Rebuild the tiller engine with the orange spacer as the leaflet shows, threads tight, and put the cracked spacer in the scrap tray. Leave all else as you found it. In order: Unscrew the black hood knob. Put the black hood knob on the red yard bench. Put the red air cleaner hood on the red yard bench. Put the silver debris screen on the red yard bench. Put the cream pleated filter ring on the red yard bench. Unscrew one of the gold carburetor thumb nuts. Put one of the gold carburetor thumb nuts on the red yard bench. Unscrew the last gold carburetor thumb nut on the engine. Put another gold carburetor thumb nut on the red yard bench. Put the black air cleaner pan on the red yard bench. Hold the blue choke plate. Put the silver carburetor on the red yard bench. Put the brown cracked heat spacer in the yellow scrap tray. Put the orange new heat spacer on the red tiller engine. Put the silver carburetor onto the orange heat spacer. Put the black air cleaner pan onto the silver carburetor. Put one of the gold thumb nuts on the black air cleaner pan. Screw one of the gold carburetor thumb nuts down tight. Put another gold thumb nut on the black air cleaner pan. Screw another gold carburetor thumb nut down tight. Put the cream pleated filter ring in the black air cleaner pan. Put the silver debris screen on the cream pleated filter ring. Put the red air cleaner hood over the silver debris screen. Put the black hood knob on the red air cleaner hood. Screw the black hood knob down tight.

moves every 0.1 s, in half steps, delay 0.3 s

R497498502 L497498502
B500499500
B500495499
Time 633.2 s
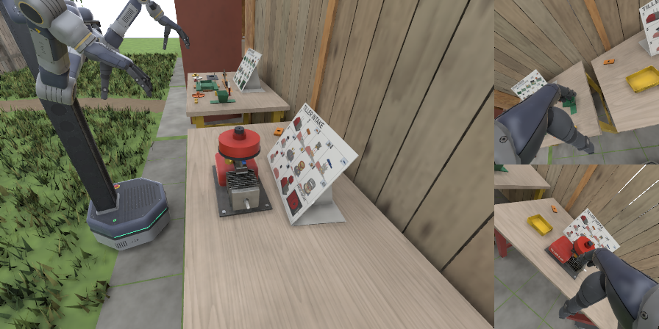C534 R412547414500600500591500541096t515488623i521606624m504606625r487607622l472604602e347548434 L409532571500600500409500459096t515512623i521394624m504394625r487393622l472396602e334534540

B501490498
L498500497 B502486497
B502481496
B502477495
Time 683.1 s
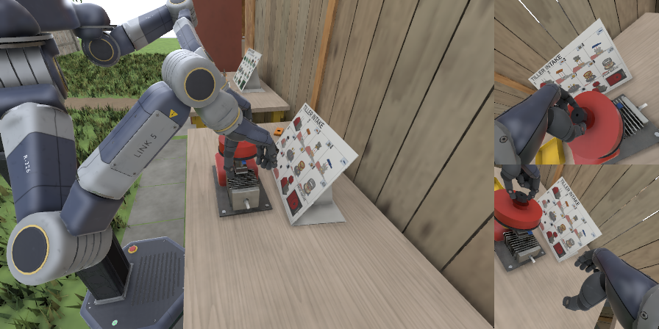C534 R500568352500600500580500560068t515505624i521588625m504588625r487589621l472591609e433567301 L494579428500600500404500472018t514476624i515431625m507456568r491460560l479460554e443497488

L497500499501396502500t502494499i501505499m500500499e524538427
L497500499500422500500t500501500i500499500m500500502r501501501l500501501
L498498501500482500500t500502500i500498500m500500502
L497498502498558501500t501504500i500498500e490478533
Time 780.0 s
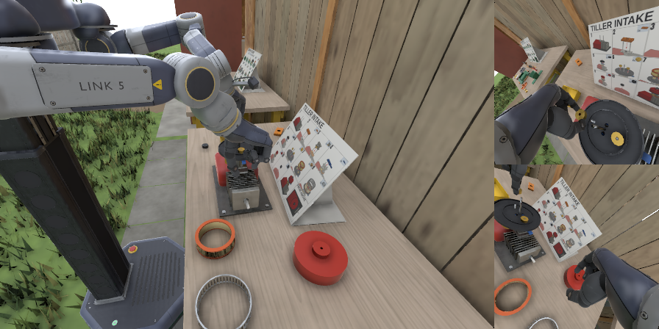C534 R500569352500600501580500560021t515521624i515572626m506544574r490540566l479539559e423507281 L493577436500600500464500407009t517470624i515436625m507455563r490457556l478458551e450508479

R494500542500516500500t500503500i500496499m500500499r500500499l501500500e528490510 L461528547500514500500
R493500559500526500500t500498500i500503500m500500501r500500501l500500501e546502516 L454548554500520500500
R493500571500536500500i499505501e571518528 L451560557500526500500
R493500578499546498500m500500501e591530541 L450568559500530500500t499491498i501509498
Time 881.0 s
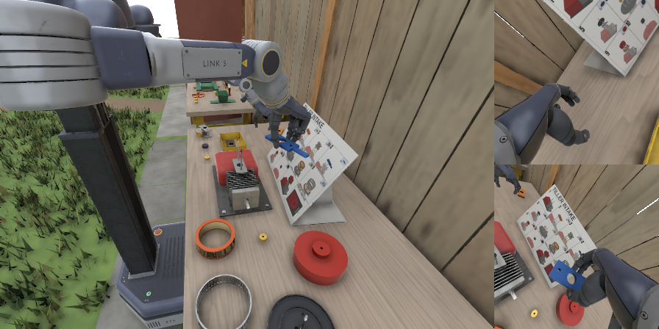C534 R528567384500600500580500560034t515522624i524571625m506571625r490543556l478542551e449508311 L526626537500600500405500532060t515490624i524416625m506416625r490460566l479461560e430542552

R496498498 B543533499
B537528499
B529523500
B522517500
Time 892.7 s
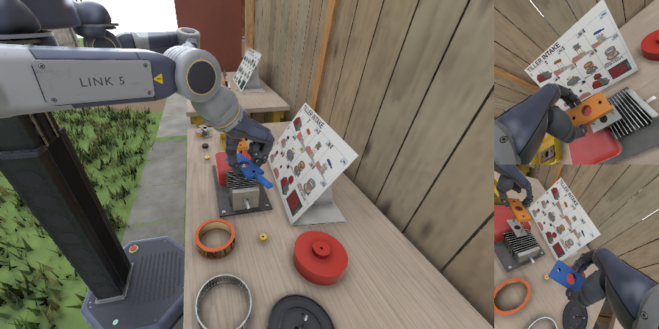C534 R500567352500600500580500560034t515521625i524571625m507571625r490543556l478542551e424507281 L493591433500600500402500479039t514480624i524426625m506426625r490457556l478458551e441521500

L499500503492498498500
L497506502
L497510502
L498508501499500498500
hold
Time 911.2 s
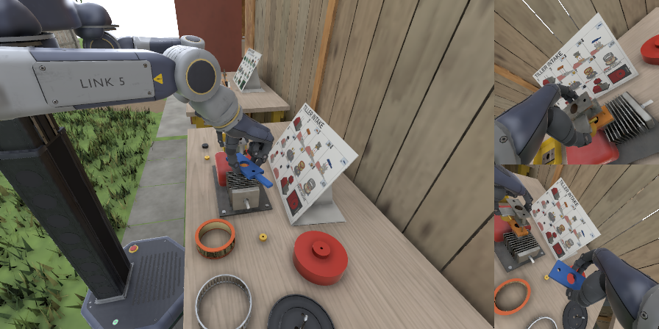C534 R500567352500600500580500560034t515522624i524571625m507571625r490543556l478542551e424509281 L489592426512599508403514479073t516498625i524410626m506410625r490457556l478459551e446527492

L497530502e501514494
L497526502t501482500i500506500m500509499
L497518502t500494500i500502500m500503500
L497510499t500501500i500499500m500499500
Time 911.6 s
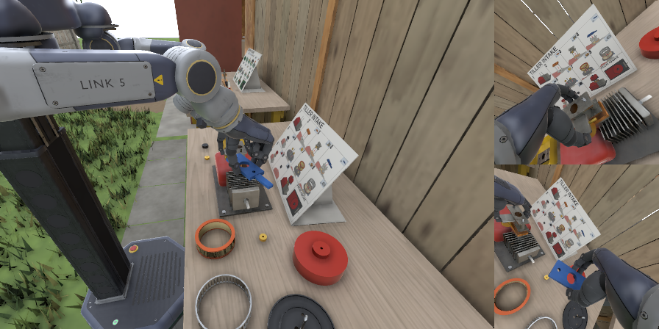C534 R500567352500600500580500560034t515522624i524571625m507571625r490543556l478542551e424509281 L490600425512599509403514479073t515498625i524410626m506409625r490457556l478459551e447531491

Lt500502500i500498500m500498500
L497500502t500503500i500497500m500497500
L497500502t500504500i500496500m500496500
Lt500507500i500492500m500492500r500502503l501501504
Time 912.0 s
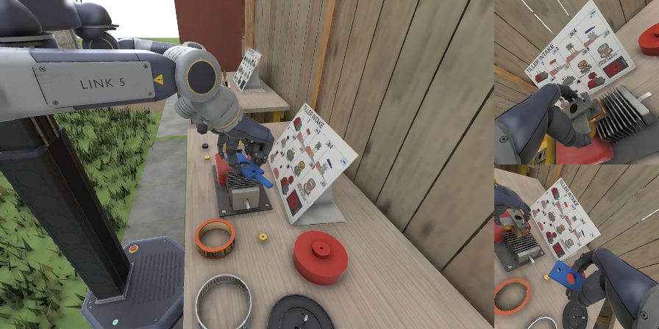C534 R500567352500600500580500560034t515522624i524571625m507571625r490543556l478542551e424509281 L490604425512599509403514479077t515499624i524408626m506408625r490457556l478459551e447533490

Lr500502506l500501503
Lr500502506l501502506
L498496501t500501500r500500502l500500503
L498486501r500500502l500500503
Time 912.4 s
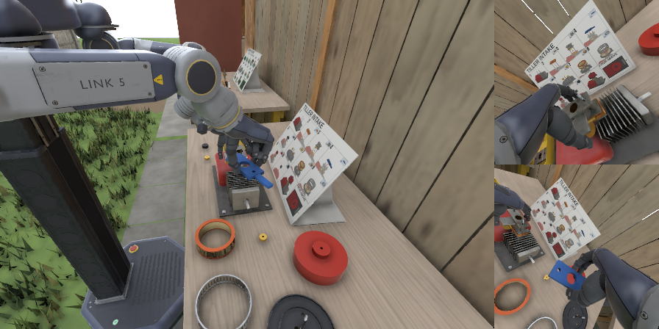C534 R500567351500600500580500560034t515522624i524571625m507571625r490543556l478542551e424509281 L490604425512599509403514479091t515506624i524400626m506401625r490458558l478459553e447533490

L497472502r500501503l500500502
L497456502
R498498504 L497444502r500500502l501500501e500470504
R497500514 L498442504l501500501e500464504
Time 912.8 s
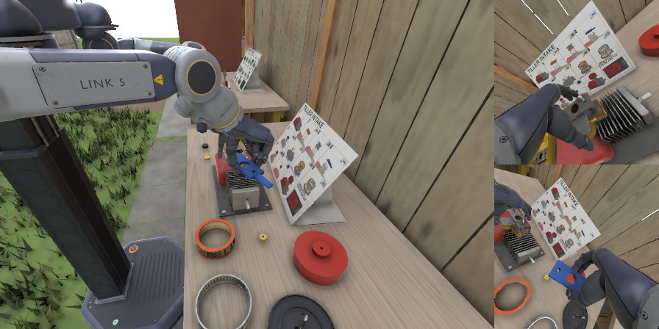C534 R500567351500600500580500560034t515522624i524571625m507571625r490543556l478542551e424509281 L489602425512599508403514479094t515508624i524399625m506399625r490459563l478460557e447533490

R494504528500502500500 L497448509
R492510543500506500500e531480515 L490456528501502502500r500500501
R491514560500508500500e546478523 L485462550499506503500
R491518579499510498500e565508527 L478470573498510504500
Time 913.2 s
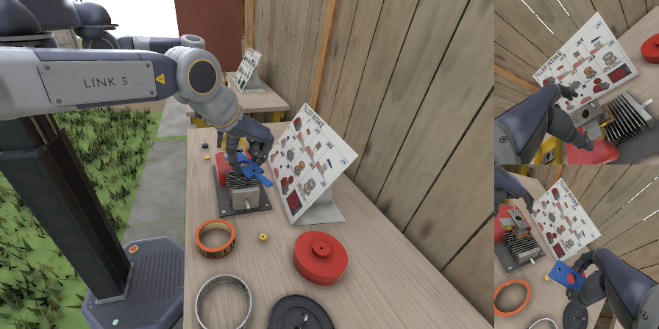C534 R500567353500600500580500560034t515522624i524571625m507571625r490543556l478542551e424508282 L489590426512599509403514479094t515508624i524399625m506399625r490460565l479460559e446527492

R490520592499514498500e580520536 L474474588498514504500
R489522597500518500500e590512551 L472476597498516504500
R488524600500520500500e595508567 L470476598499518506500
R488524600500522500500t500522494e597514580 L468476599497520507500
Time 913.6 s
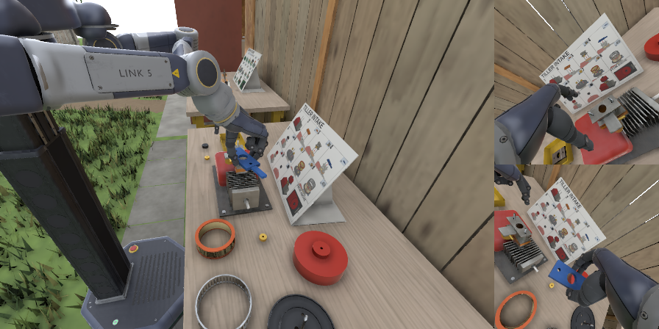C534 R499571368500600500584500554034t515522624i524571625m507571625r490543556l478542551e434506286 L486583438511599507402512484094t515508624i524399625m506399625r490460566l479460559e439521503

R488524600500522500500e594520594 L470476600497522507500
R488524600499520498500e586522604 L470478600497522507500
R490524599501520497500e574524612 L471478599497520507500
R490524595502518499500e560524611 L473476596497518507500e388494515
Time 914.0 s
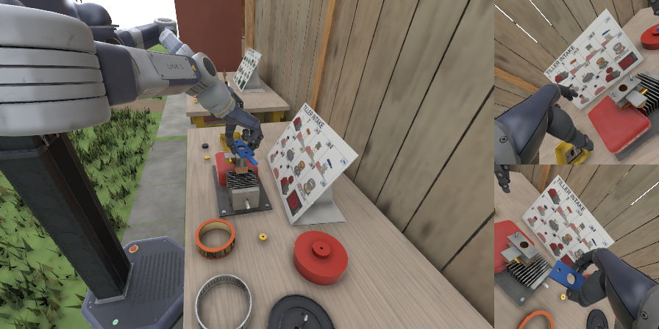C534 R497577390499600500591501541034t514522624i524571625m507571625r490543556l478542551e454509300 L480578460507600504400507498094t515508624i524399625m506399625r490460566l479460559e414513522

R491524589500516500500t503521495i498489498e546524608 L474478588497518507500e402516511
R490526578500512500500e532524598 L474482578498516504500
R492526565500508500500e521522577 L478484566499512503500
R493528545500506500500 L481488552499508503500
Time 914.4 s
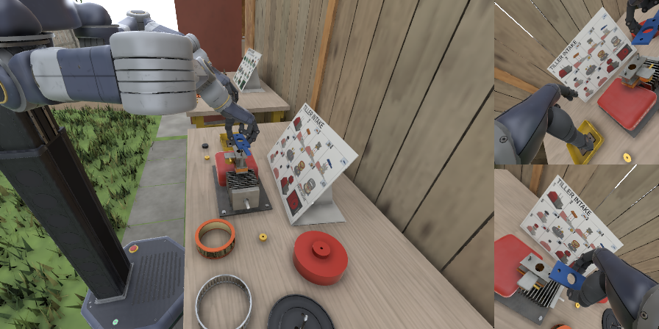C534 R496582411500600500596500527034t514522624i524571625m507572625r490543556l478542551e471514323 L474573481503600501401503513094t515508624i524399625m506399625r490460566l479460559e386507529

R496528527 L487490539499506503500
R498524511 L490492525501504502500
R498518501502500499500 L492494517501502502500
R499508498 L495496508
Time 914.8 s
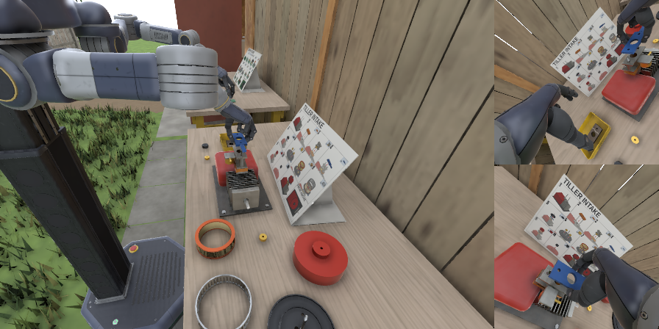C534 R494589425500600499598500521034t515522624i523571626m507572625r490543556l478542551e476519341 L470570495501600500402501521094t515508624i524399625m506399625r490460566l479460559e372509529

R499504498 L497496502
L497498499
hold
hold
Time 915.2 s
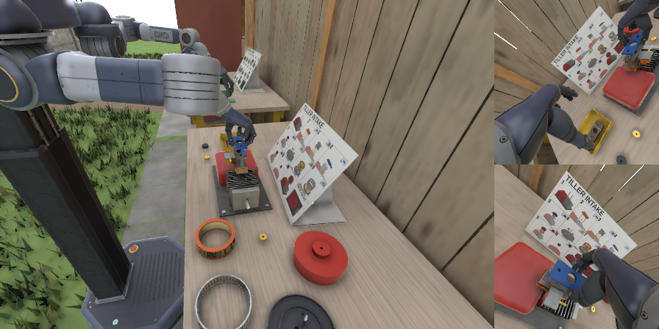C534 R494592426500600500598500521034t515522624i523571626m507572625r490543556l478542551e477522343 L469569499500600500403500522094t515508624i524399625m506399625r490460566l479460559e369511529

R498498497
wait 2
R498498497 L500498496
R497498495 L498498494
L498498494
hold
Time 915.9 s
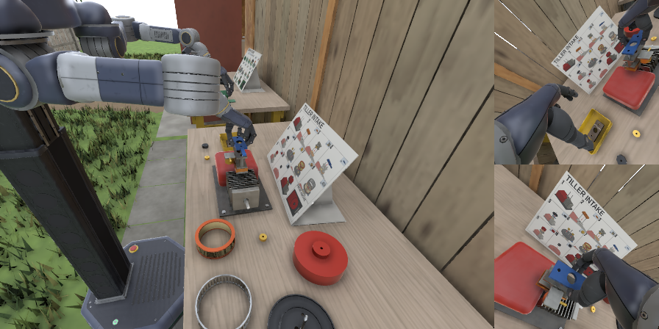C534 R494592426500600500598500521034t515522624i523571626m507572625r490543556l478542551e477522343 L468569499500600500403500522094t515508624i524399625m506399625r490460566l479460559e369511529

R499498498
hold
Li499500500
Lt500501500i497499500m499512499
Lt500502499i495497499m499538489
Lt500503499i493497499m499552465
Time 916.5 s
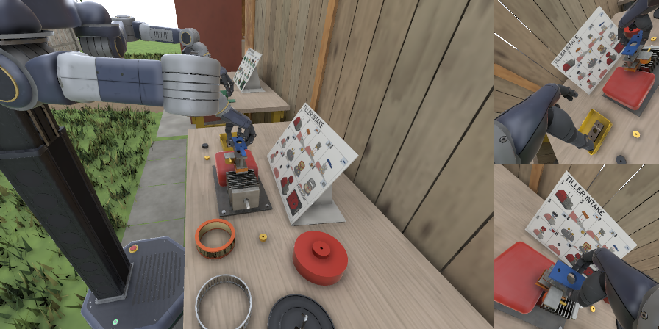C534 R494592425500600500598500521034t515522624i523571626m507572625r490543556l478542551e477522343 L469569499500600500403500522094t515508624i524399625m506399625r490460566l479460559e369511529

Lt500503499i494498499m500538458
Lm501517465
hold
Lm501502493
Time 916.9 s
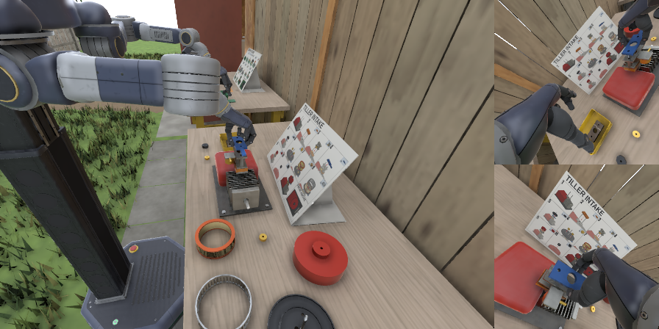C534 R494592425500600500598500521034t515522624i523571626m507572625r490543556l478542551e477522343 L469569499500600500403500522077t515510624i519396625m505439610r490460566l479460559e369511529

hold
hold
Rt503522495i499489497
hold
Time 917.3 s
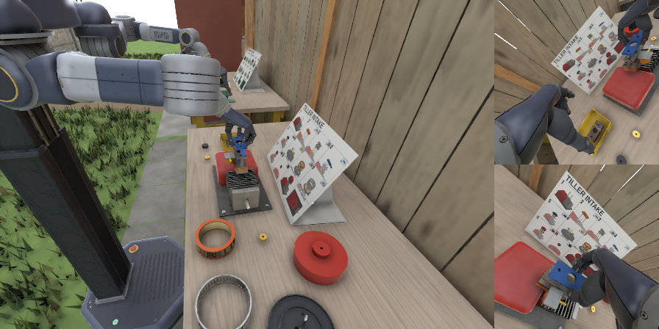C534 R494592425500600500598500521034t515522624i523571626m507572625r490543556l478542551e477522343 L469569499500600500403500522072t515512623i515395624m506456575r490460566l479460559e369511529

hold
R499498498502502499500
hold
R499502498502502499500
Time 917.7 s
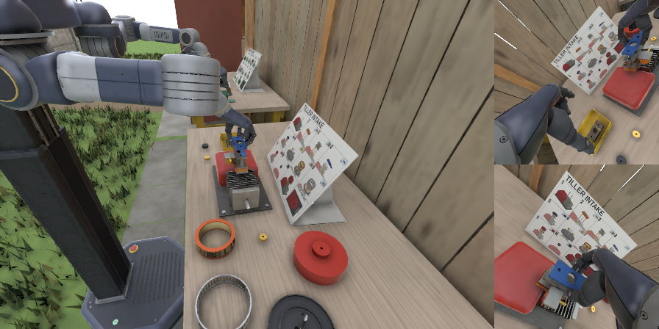C534 R494592425500600500598500521034t515522625i523571625m507572625r490543556l478542551e477522343 L469569499500600500403500522071t515512623i515395624m506457575r490460566l479460559e369511529

R499508498
R499508498
R499504498
hold
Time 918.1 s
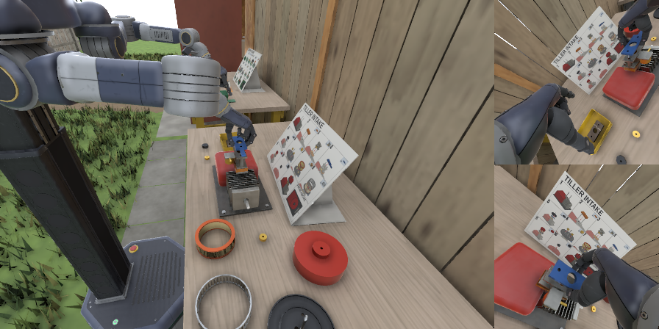C534 R495593426501600501598499520034t515522625i523571625m507572625r490543556l478542551e477523343 L469569499500600500403500522071t515512623i515395624m506457575r490460566l479460559e369511529

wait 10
R498500497
R498502497
hold
R499502498
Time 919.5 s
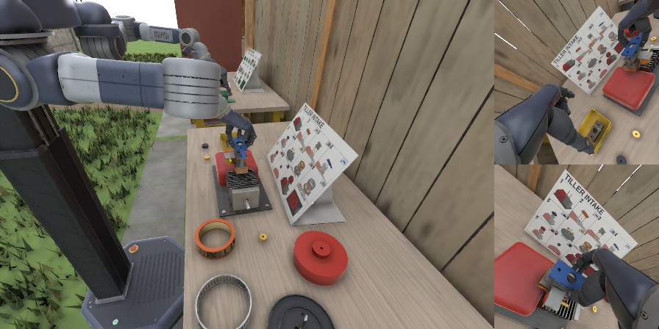C534 R495594426501600501598499520034t515522625i523571625m507572625r490543556l478542551e477524343 L469569499500600500403500522071t515512623i515395624m506457575r490460566l479460559e369511529

hold
hold
hold
hold
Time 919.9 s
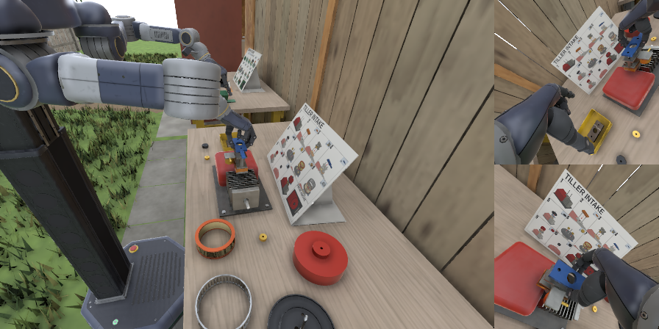C534 R495594426501600501598499520034t515522625i523571625m507572625r490543556l478542551e477524343 L469569499500600500403500522071t515512623i515395624m506457575r490460566l479460559e369511529

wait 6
Rt501522494m499490497
R498502497
R498508497e500498504
R499514498
R499514498
R496512498501500494500
R495508496501500487500
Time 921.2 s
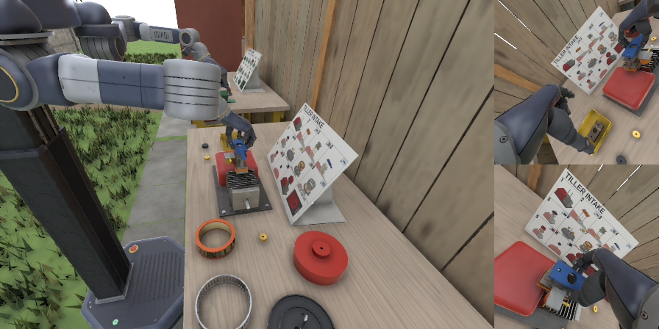C534 R494595426501600501598499520034t515522625i523571625m506572625r490543556l478542551e477524344 L469569499500600500403500522071t515512623i515395624m506457575r490460566l479460559e369511529

R495504496501500487500
hold
R501502497500500507500
R503502498495500522500
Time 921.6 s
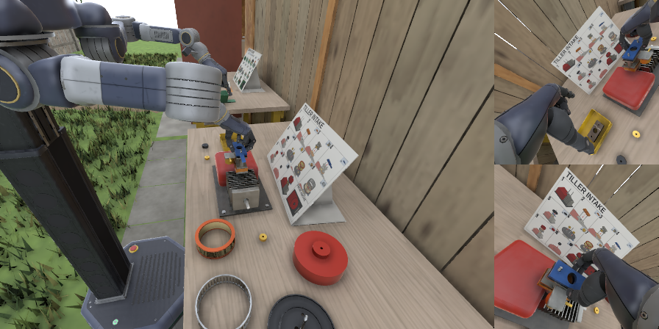C534 R494598426505600501598495520034t515522625i523571625m506572625r490543556l478542551e477526344 L469569499500600500403500522071t515512623i515395624m506457575r490460566l479460559e369511529

R504500500496500524500e501492497
R502498499499500513500
R500498496502500499500
R497500495510500489500
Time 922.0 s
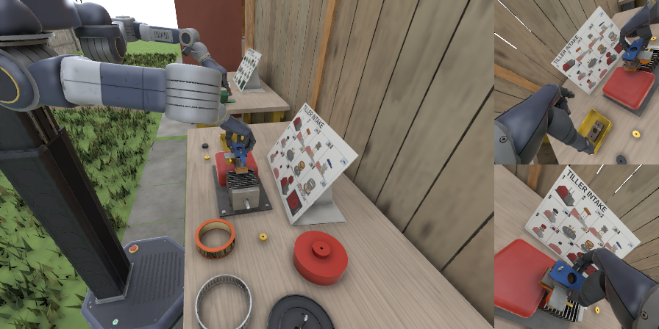C534 R494599426500600500598500520034t515522624i523571625m506572625r490543556l478542551e477526344 L469569499500600500403500522071t515512623i515395624m506457575r490460566l479460559e369511529

R495500496507502488500
R494498499492500491500
R497498499488500496500
R499500498500500500500
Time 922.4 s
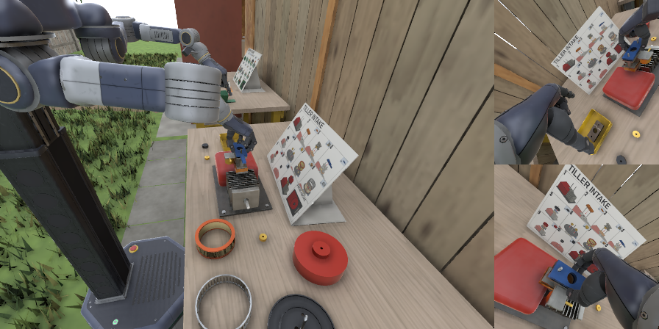C534 R495599426498600502598501520034t515522624i523571625m506572625r490543556l478542551e476526343 L469569499500600500403500522071t515512623i515395624m506457575r490460566l479460559e369511529

R498502497506500501500
R498502497
R499502498t501511498i500494499m500495499
R499502498t499500500i500499500m500499500
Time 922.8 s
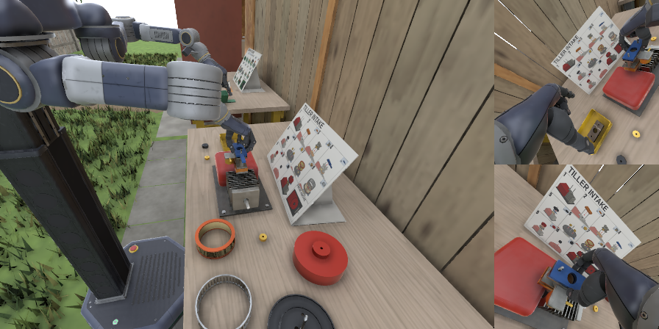C534 R495599426501600499598499520034t514522624i523571625m506572625r490543556l478542551e477526345 L469569499500600500403500522071t515512623i515395624m506457575r490460566l479460559e369511529

Rt500499500i500502500m500501500
R498500497t500498500i500503500m500503500
R498500497t500497500i500504500m500504500
Rt500492500i500507500m500508500r500499502l500499501
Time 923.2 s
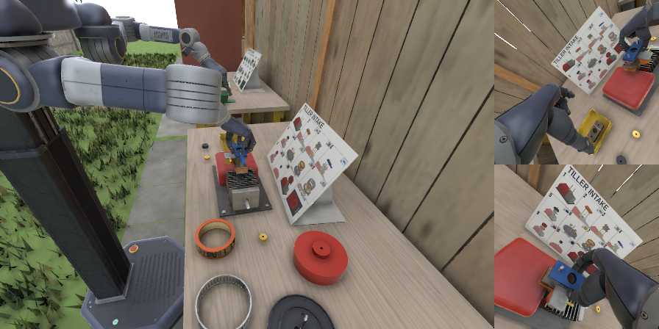C534 R495600426501600500598499520036t514521625i524572625m506572626r490543556l478542551e477527345 L469569499500600500403500522071t515512623i515395624m506457575r490460566l479460559e369511529

Rt501493500i500506500r500500504l501498505
Ri500504500r500499504l500499504
Rr500497504l501498504
Rr500497504l501499504
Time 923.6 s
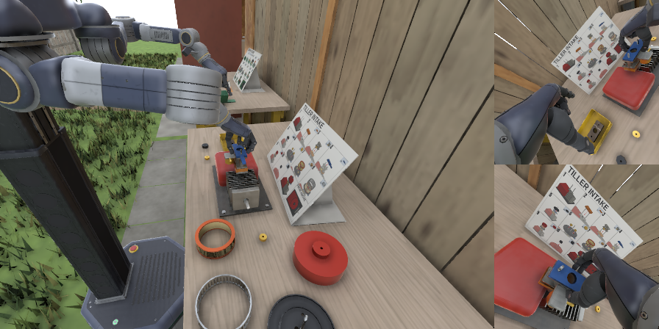C534 R495600426501600500598499520046t514516625i524577625m506578626r490543556l478541551e477527345 L469569499500600500403500522071t515512623i515395624m506457575r490460566l479460559e369511529

Rr500499505l501499504
hold
Rr500500502
Rr500500501
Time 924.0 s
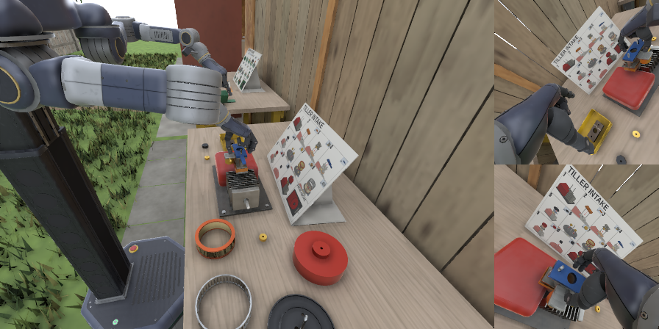C534 R495600426501600500598499520054t515512625i524581625m506582626r490540562l479539557e477527345 L469569499500600500403500522071t515512623i515395624m506457575r490460566l479460559e369511529

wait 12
R499496498 Lt500498501i500501500
R499486498 Lt500486501i500509501
R498472497e501480494 Lt500484501i500512501
R498458497e501474497 Lt501488501i500511500
R498448497e500470493 Li500511500
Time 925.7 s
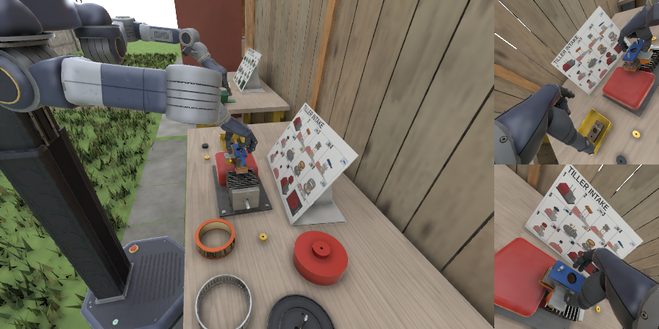C534 R495600426501600500598499520054t515512625i524581625m506582626r490540566l479539559e477527345 L469569499500600500403500522071t515512623i515396624m506457575r490460566l479460559e369511529

R499450484e497470481 Lt500499498i500512500e503496501
R500458467500496500500e494470461 Lt500499498i500512500
R503464441500492500500 Lt500492499i500511500
R506466420500490500500 Lt500489500i500505500
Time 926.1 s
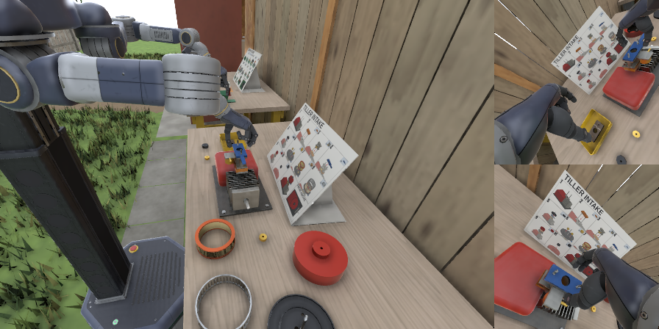C534 R495592425501600500598499520054t515512625i524581625m506582626r490540566l479539559e477521343 L469569499500600500403500522047t516495626i515411625m506457575r490460566l479460559e369511529

R505472404501486502500e461476392 Lt500489500i500504500
R506474399501482502500e446470383 Lt500494500i500501500
R506476394500478500500e431472385 Li500508499m500500499r500500499
R506476394500478500500e419474393 Lt500499500i500501500m499500500r500499500
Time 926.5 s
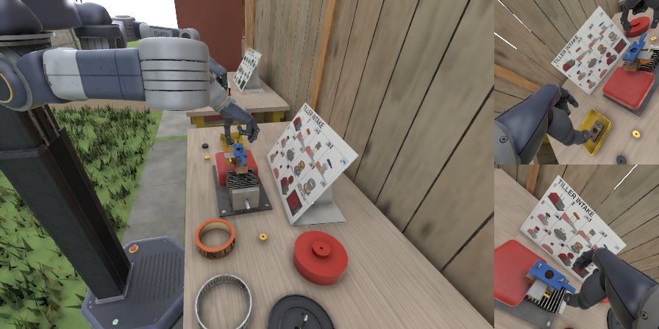C534 R495583414501600500597499524054t515512625i524581625m506582626r490540566l479539559e473516330 L469569499500600500403500522033t515489624i515425626m506457574r490460566l479460559e369511529

R507476396498478501500e411480398 Lt500496500r500499500
R507476396498478501500e406506409 Lt500493499i500505499m500500499
R506476399501478502500e403510422 Lt500497500i500499500m501500500r500501500
R505478401501480502500e410506441
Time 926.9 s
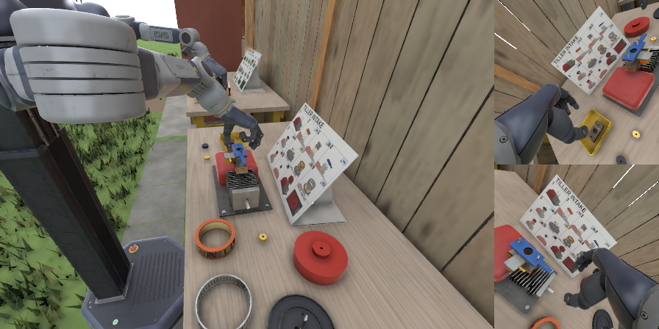C534 R497578391501600500592499539054t515512625i524581625m506582626r490540566l479539559e458509304 L469569498500600500403500522025t515483624i515430625m506457574r490460566l479460559e369511529

R505480411500484500500e424502459 Lm500500501
R505484426498488501500
R504486440497490499500
R503488453
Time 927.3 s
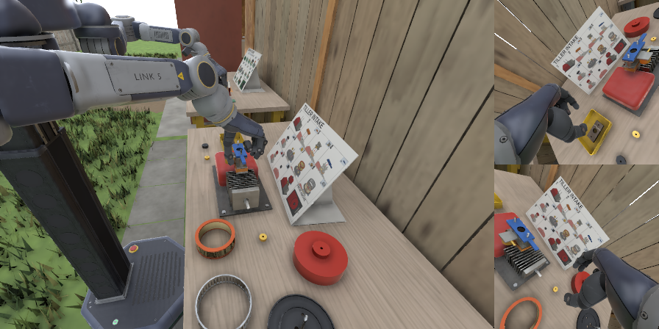C534 R499573369500600501585500553054t515512625i524581625m506582626r490540566l479539559e437510287 L469569498500600500403500522021t515479624i516429625m507457574r490460566l479460559e369511529

R500492467500496500500
R498496478
R499498487
R498498494
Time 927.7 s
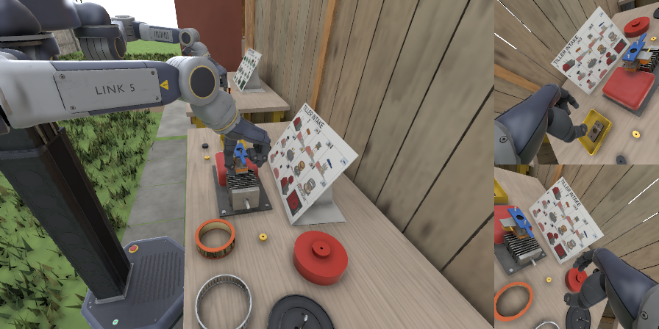C534 R500570355500600500581500559054t515512625i524581625m506582626r490540566l479539559e426512282 L469569498500600500403500522022t515479624i516428625m506457574r490460566l479460559e369511529

R499498498
hold
hold
hold
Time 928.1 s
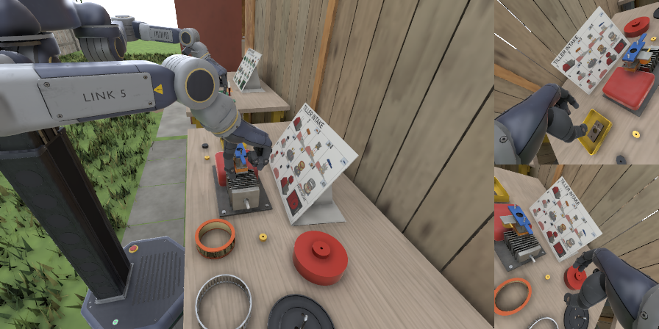C534 R500569352500600500580500560054t515512625i524581625m506582626r490540566l479539559e423513281 L469569498500600500403500522022t515479624i516428625m506457574r490460566l479460559e369511529

hold
hold
R497500502 L497498502
hold
L498500501
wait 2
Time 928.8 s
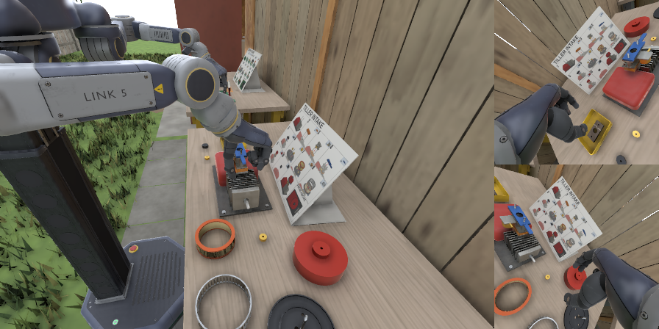C534 R500569352500600500580500560054t515512625i524581625m506582626r490540566l479539559e424513281 L469569499500600500403500522022t515479624i516428625m506457574r490460566l479460559e369511529

hold
Rt500498500i499504501m500495498
Rt500491501i497512501m499481489
Rt500482500i494519500m499468471
Rt500480498i494519497m500470458
Rt500486497i495511497m501485466
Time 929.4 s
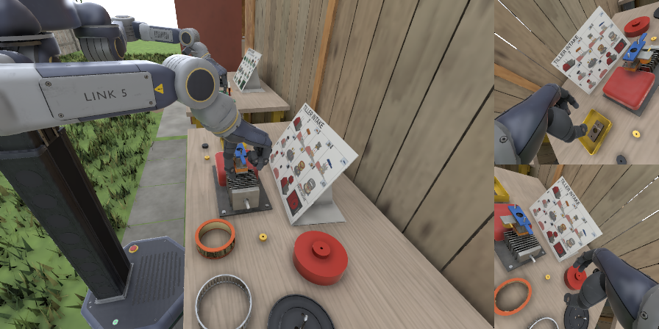C534 R500569352500600500580500560055t515511625i523584626m506578624r490540566l479539559e424513281 L469569499500600500403500522022t515479624i516428625m506457574r490460566l479460559e369511529

Rt500493498m501495481
Rm501499492
hold
hold
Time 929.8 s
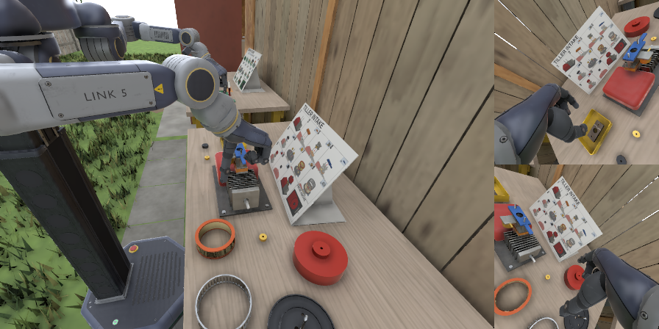C534 R500569352500600500580500560069t515489623i516604625m506544579r490540566l479539559e424513281 L469569499500600500403500522022t515479624i516428625m506457574r490460566l479460559e369511529

hold
R502506492500502500500t500510501i500496501
R510516482500504500500t500517502i500489502e500502500
R517528470500510500500t500516501i500488501
R525538460500516500500t500513500i500487500
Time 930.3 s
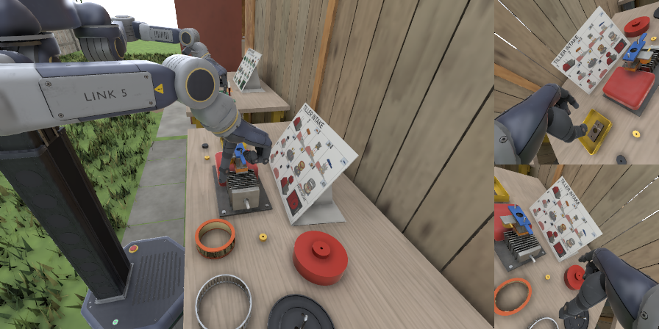C534 R500569352500600500580500560071t515488623i515605624m507544574r490540566l479539559e424513281 L469569499500600500403500522022t515479624i516428625m506457574r490460566l479460559e369511529

R533550448500524500500t500511500i500489500
R539558439499532498500t500512500i500488500
R540564436499538498500t500512500i500488500e507520500
R540566434500540500500t500510500i500488500e514522503
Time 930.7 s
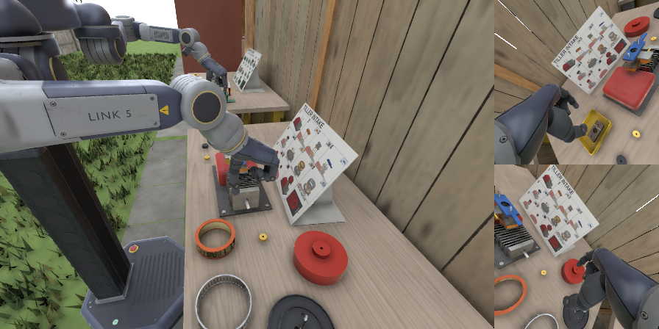C534 R505577345500600500585500552043t515508624i516589625m507544574r490540566l479539559e423515280 L469569499500600500403500522022t515479624i516428625m506457574r490460566l479460559e369511529

R542566432500544500500t500508500i500488500
R542566432499546498500i500493500
R545564433499544498500t500504499i500494499m500500499r500500499
R543564434499542498500t500501500i499497500m499500500r499500500
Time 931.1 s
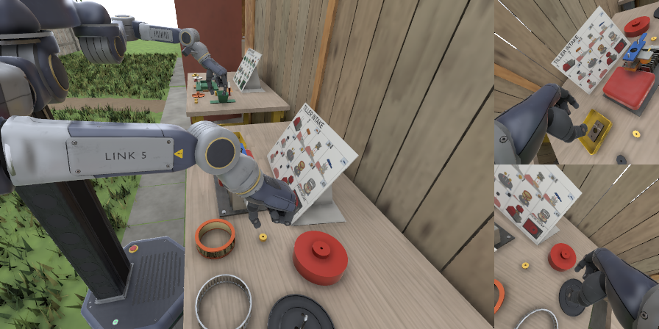C534 R514591330499600500597501525022t515522624i515573626m507543574r490540566l479539559e425520281 L469569499500600500403500522022t515479624i516428625m506457574r490460566l479460559e369511529

R542562435499540498500t500502499i500497499r499500500e527540516
R538560437497536499500t501510498i501489498m500500498r500500498l500501499
R533554448497528499500t500501500i500498500m500500501r501500500l500501500
R528548458499522498500t501507499i501493499m500500499r500500499l500500499
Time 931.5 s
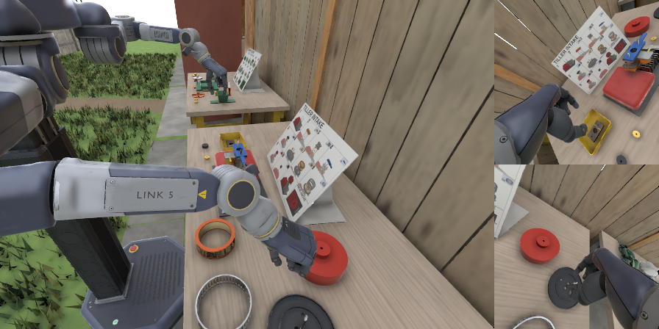C534 R524606316499600501600501492014t515526624i515566625m506543574r490540566l479539559e429531283 L469569499500600500403500522022t515479624i516428625m506457574r490460566l479460559e369511529

R520542468499514498500t499497501i499505501m500500501r500500501l500500501
R514536477499508498500r500500501
R509526487499504498500
R503516493
